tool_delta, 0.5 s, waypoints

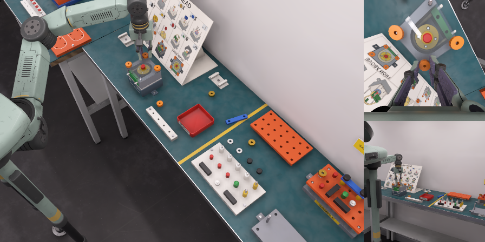R -174 1026 1016, 0 100 0, -100 0 3, 23. Base. Camera 1144, -2 83 56, 100 3 0

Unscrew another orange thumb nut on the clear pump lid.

R500500500500500375492 B500500500
